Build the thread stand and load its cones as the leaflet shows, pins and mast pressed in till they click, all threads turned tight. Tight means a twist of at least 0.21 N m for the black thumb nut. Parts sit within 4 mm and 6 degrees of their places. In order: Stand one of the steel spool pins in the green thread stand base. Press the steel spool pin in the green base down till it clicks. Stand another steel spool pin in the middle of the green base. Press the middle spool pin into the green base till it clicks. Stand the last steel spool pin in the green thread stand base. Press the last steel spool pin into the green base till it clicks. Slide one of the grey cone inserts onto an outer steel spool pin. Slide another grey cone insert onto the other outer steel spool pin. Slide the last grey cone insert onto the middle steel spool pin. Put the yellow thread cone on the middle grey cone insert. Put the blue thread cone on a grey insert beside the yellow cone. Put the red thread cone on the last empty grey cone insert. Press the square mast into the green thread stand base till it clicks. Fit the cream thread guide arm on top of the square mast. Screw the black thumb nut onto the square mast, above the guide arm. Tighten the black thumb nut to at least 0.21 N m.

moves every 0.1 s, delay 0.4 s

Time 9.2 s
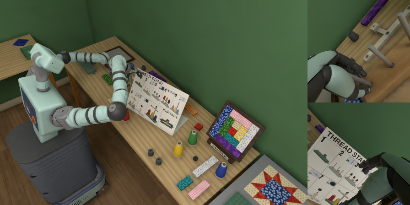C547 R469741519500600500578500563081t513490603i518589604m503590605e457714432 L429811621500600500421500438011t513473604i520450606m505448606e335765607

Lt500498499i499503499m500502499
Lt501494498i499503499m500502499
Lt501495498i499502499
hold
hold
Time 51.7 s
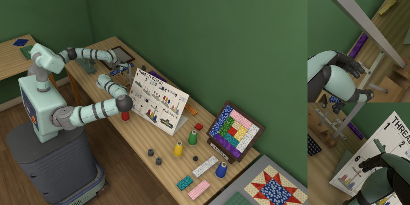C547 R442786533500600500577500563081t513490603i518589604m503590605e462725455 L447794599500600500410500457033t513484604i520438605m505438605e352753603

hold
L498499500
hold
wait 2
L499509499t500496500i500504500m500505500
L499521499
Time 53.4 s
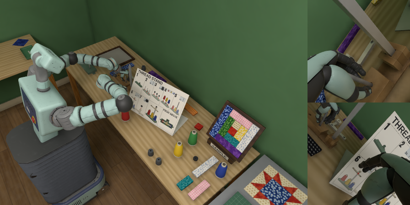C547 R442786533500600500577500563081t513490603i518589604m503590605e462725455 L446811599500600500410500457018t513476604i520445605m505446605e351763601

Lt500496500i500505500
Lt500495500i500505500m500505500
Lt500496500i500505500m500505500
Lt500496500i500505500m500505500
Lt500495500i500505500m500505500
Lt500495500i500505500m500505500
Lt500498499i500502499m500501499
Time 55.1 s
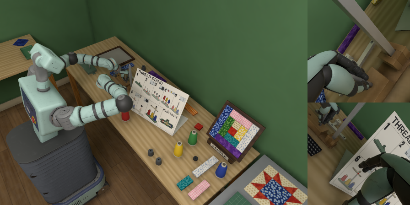C547 R442786533500600500577500563081t513490603i518589604m503590605e462726455 L446811599500600500410500457000t513468604i520456605m506456606e351763601

L481474523500499500500e483484511
L472479534500498500500
L468480539500497500500
L467481539
L468481539500498500500
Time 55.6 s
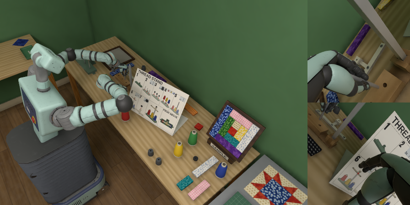C547 R442786533500600500577500563081t513490603i518589604m503590605e462726455 L443799603500600500410500456000t513468604i520456605m506456606e349756604

L468481539500497500500
L468481539
L468481539500498500500
L467483538500497500500
L466485537500497501500
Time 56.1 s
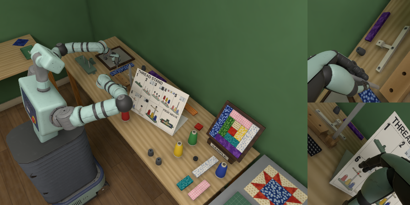C547 R442786533500600500577500563081t513490603i518589604m503590605e462726455 L425788627500600500412500452000t513468604i520456605m506456606e330749611

L462490535500498501500
L458497531501498500500
L456504527501497500500
L454510523500497500500
L454513520500498500500t501494498m499504497
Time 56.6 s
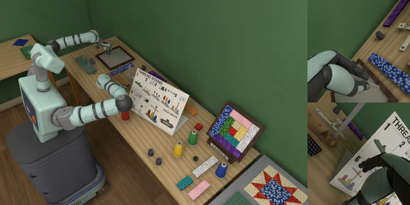C547 R442786533500600500577500563081t513490603i518589604m503590605e462726455 L408781646500600499414500449000t513468604i520456605m506456606e319746612

L454515519500498501500e472497494
L453516519500497501500
L453515518500497500500
L453515518500498500500t500495499m500502500
L453515519500498501500t500496499
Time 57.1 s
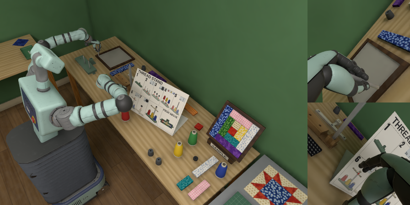C547 R442786533500600500577500563081t513490603i518589604m503590605e462726455 L381787662500600500417500445000t514468604i520456605m505457605e299744611

L454515519500497501500
L455515518t500495498
L457515517501498500500t500494498
L462514515501498500500i499504499
L475514509
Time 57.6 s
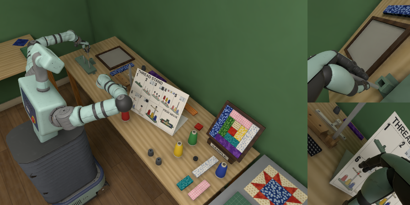C547 R442786533500600500577500563081t513490603i518589604m503590605e462726455 L356797673500600499420500441000t514468605i520455606m505457605e287743607

L488514503
L496508500
L499501499t499495499
L500498498500499500500i499503499
hold
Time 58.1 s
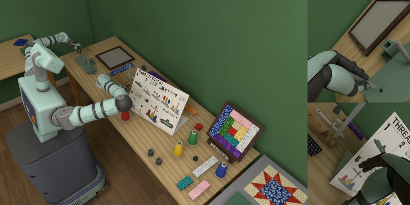C547 R442786533500600500577500563081t513490603i518589604m503590605e462726455 L339806680500600500421500439000t514468604i520455606m505457605e283746606

hold
hold
hold
L501497498
L501497497
hold
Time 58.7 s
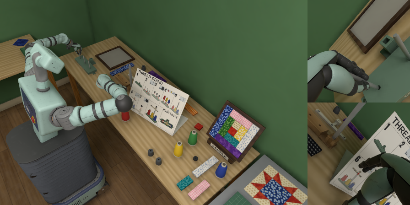C547 R442786533500600500577500563081t513490603i518589604m503590605e462726455 L339807680500600500421500438000t513468605i520455606m505457605e283747606

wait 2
L500501499i499504499
L500504499
L500505499
L500504499t500494498
hold
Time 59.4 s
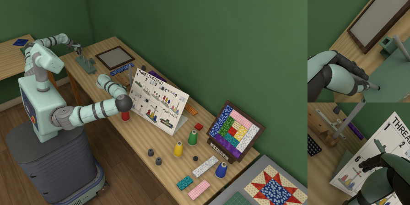C547 R442786533500600500577500563081t513490603i518589604m503590605e462726455 L339807680500600500421500438000t513468605i520455606m505457605e283747606

hold
L499499498
hold
Lt500495498
Lt500499499i500499499m500498499
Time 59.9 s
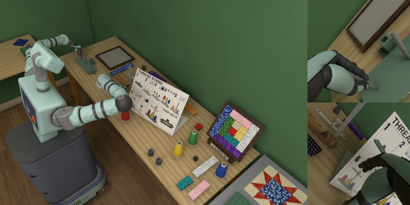C547 R442786533500600500577500563081t513490603i518589604m503590605e462726455 L340809680500600500421500438000t513468605i520456606m505457605e284748606

L500500499t500507500i501491500m500490500
Lt500511500i501487499m500485500
Lt500512500i500487499m500486500
L499497498t500507500i499492500m500492500
hold
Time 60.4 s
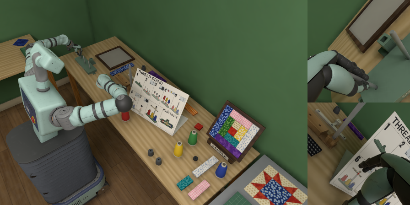C547 R442786533500600500577500563081t513490603i518589604m503590605e462726455 L339809680500600500421500438000t513468604i520455606m505456605e284748606

Lt500501500
hold
hold
L500499498
hold
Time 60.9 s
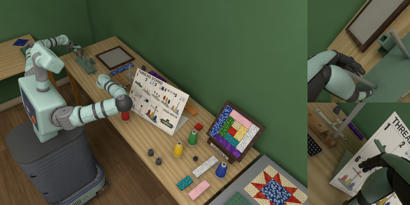C547 R442786533500600500577500563081t513490603i518589604m503590605e462726455 L339810680500600500421500438026t513480604i520441606m505441605e284748606

hold
L499498498
L499496498
L499486498
L500473499
L502463499
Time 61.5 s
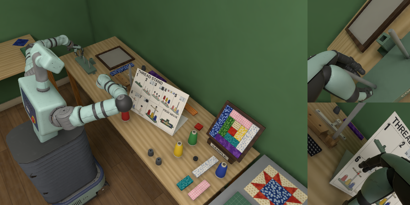C547 R442786533500600500577500563081t513490603i518589604m503590605e462726455 L339810680500600500421500438027t513480604i520441606m505441605e284748606

L503460501
L508472504
L512487507
L509496505
L503498501
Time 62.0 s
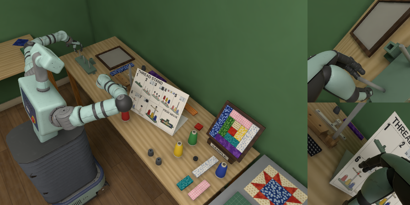C547 R442786533500600500577500563081t513490603i518589604m503590605e462726455 L340796680500600500421500438027t513480604i520441606m505441605e283742605

hold
hold
hold
hold
L502504502e507504502
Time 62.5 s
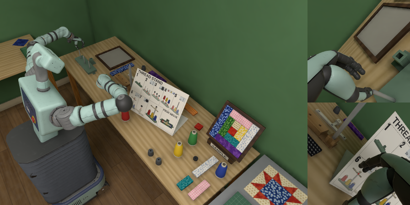C547 R442786533500600500577500563081t513490603i518589604m503590605e462726455 L343793683500600500421500438027t513480604i520441606m505441605e287744607

L503508505e512508505
L502507503
L499505498
L497502494
L496503493
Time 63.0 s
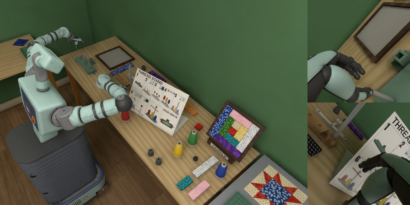C547 R442786533500600500577500563081t513490603i518589604m503590605e462726455 L344795684500600500421500438027t513480604i520441606m505441605e289745608

L497506495
L498509498
L499508500t499502501
hold
Lt499503501
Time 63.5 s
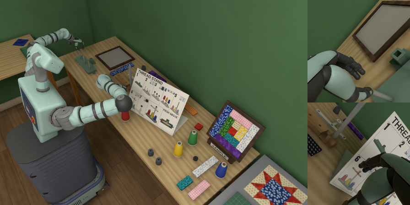C547 R442786533500600500577500563081t513490603i518589604m503590605e462726455 L343797683500600500422500438026t513479604i520441606m505441605e287745607

hold
Lt499503501
Lt499503501
Ri501500500m501500500 Lt500504501
Ri502500500
Rm502500500
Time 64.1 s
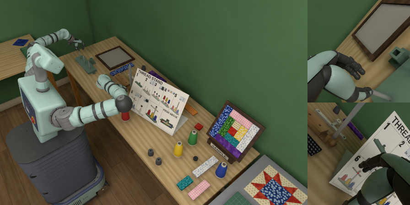C547 R442786533500600500577500563081t513490603i518589604m503590605e462726455 L343798683500600500422500438026t513479604i520441606m505441605e288746607

hold
hold
hold
hold
R506501490500502500500t500502501i500495501m500497500 L499499499
R514504478500503500500t500508501i500489501m500492500 L499491499
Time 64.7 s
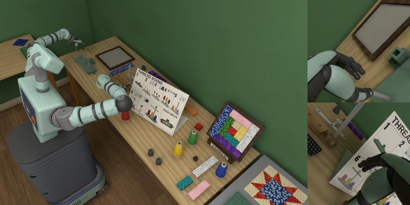C547 R442786533500600500577500563081t513490603i520589604m505590605e462726455 L343798683500600500422499438027t512481605i520441606m505441605e288746607

R521506466500504500500t500512501i500486501m500488500 L499486499
R526507456500505500500t500511501i500490500m500488500 L499483498t500499500
R527508453500505500500t500509500i500496500m500495500 Lt500498499
R527508454500506500500t500505499i500498500m500495500 L500495497
R528509455500506500500i500501500m500499500
R528509455500506500500t500498500i500496500m500495500 Lt500499500
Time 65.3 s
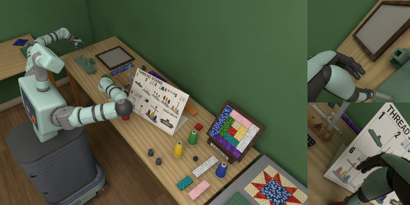C547 R449788522500600500580500559069t513497604i520576606m505580605e462727439 L343795683500600499421500438029t512483605i520441606m505441605e287744607

R528509455499506500500t500501500i500499500m500498500
R528509455499505500500t500504500i500499500m500498500
R528509455500505500500t500512500i500497500m500496500
R528509454500506500500t500499500i500501500m500500499
R528509455500506500500t500497500m500501500 L499498499
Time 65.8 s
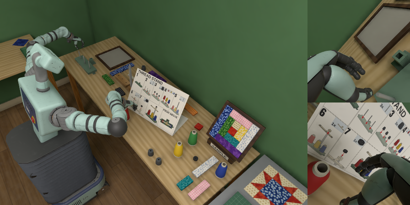C547 R465793497500600501586500550057t513504605i520572606m505573605e454728411 L343793683500600500421500438027t513480604i520441606m505441605e287744607

R528509455500506500500
R528509455499506500500
R528509455499506499500
R527510455500505499500
R527510455500505500500
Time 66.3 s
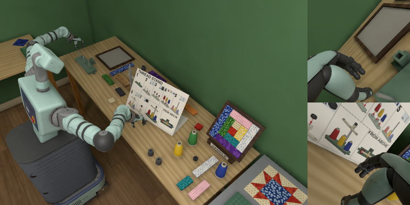C547 R479798475500600501591500542052t513507605i520572606m505572605e444726397 L343793683500600500421500438027t513480605i520441606m505441605e287744607

R527509455500506500500
R527509456500506500500
R526508459500505499500
R523507463500505499500
R517505472499504500500
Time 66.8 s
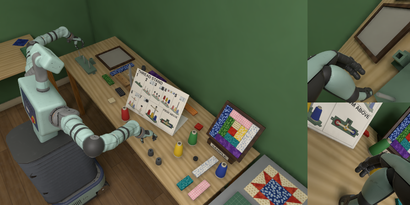C547 R496805449500600500595500532055t513506605i520573606m505573605e434724389 L343793683500600500421500438027t513480605i520441606m505441605e287744607

R511503481499502500500
R505501490500501499500
R502499496500501499500
hold
hold
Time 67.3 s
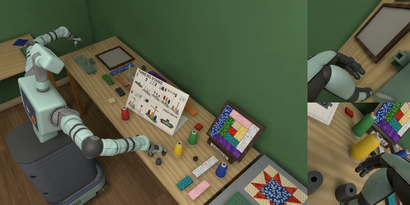C547 R508809430499600500597501523055t513506605i520573606m505573605e434724389 L343793683500600500421500438027t513480605i520441606m505441605e287744607

hold
hold
R499499501
R498499501 L499499500
hold
hold
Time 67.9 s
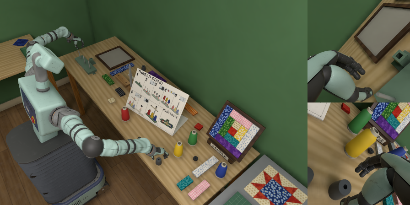C547 R509810428500600500597500522055t513506605i520573606m505573605e435724389 L343793683500600500421500438027t513480605i520441606m505441605e287744607

hold
R499510500t500503500i500496500m500496500
R499521500
R500523500
R500519500i500499500
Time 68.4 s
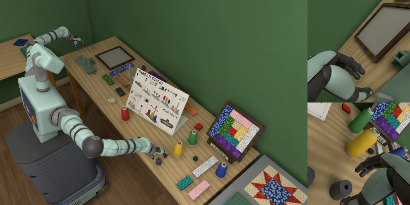C547 R508810428500600500597500522055t513506605i520573606m505573605e435724389 L343793683500600500421500438027t513480605i520441606m505441605e287744607

R499511499t500507499i500497499m500496499
Rt500499500i501500500m500499500
Rt500506500i500497500m500497500
Rt500498500i500501500m500502500
Rt500502500i500497500m500498500
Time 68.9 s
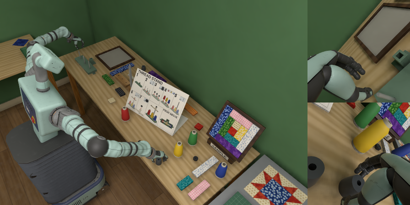C547 R509820428500600500597500522046t513510605i520569605m505568605e439728392 L343793683500600500421500438027t513480605i520441606m505441605e287744607

Rt500504500i500495500m500495500
Rm500495500
Rt500505500i500495500m500495500
Rt500505500i500495500m500495500
Rt500505500i500495500m500495500
Rt500501500i500499500m501500500
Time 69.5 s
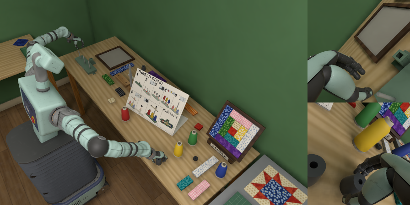C547 R509820429500600500597500522036t513514605i520563605m505563605e439728392 L343793683500600500421500438027t513480605i520441606m505441605e287744607

Rt500507498i500498499m500498499
Rt501513497i499495499m500495498
Rt501517495i499492498m499492497
Rt501516496
Ri499491498m500492498
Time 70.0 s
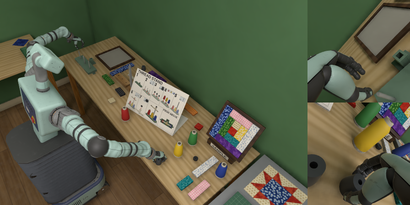C547 R508820428500600500597500522031t513517605i520560605m506560605e439728392 L343793683500600500421500438027t513480605i520441606m505441605e287744607

Rm500492498
hold
hold
R499487500 L507496490
R498474502500499500500 L515494479
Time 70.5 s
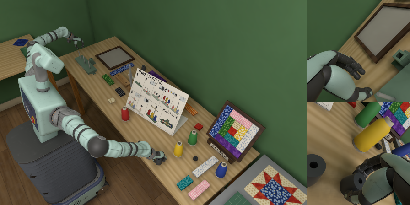C547 R508820428500600500597500522029t513519604i520560605m505560605e439728392 L343793683500600500421500438027t513480605i520441606m505441605e287744607

R493465509500496500500 L522492470
R489459516500493500500 L527491464
R487455520500491500500 L528491464
R485453523500490501500 L525492467
R483454526501490501500 L519493475
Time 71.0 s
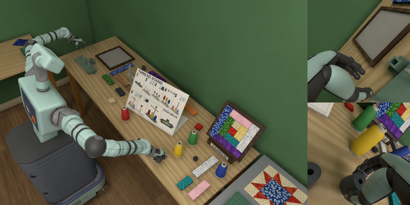C547 R508813430500600500597500524029t513519604i520560605m505560605e437726390 L348792677500600500422500438027t513480605i520441606m505441605e285741606

R481458529501489500500e491498495 L513495483
R478469535500489500500 L506497491
R474482541500489500500
R472492545500490501500
R472497546501490501500 L500499500
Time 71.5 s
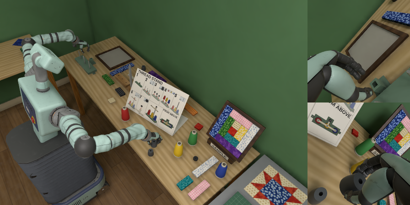C547 R499787444500600500591500542029t513519604i520560605m505560605e427719385 L361788660500600500422500438027t513480605i520441606m505441605e283736604

R472499546501490500500
R471499546501490500500
R471499545501490500500
R471499545500490500500
R471499545500490501500
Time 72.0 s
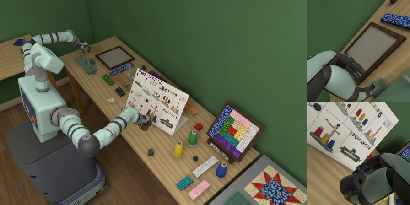C547 R486782466500600500582500558029t513519604i520560605m505560605e431720388 L362788660500600500421500438027t513480605i520441606m505441605e283736604

R471498546501490501500
R471498546501490500500e529510537
R471499545501489500500e526507541
R472498545500490500500e525508545
R472498545500490500500 L499498499
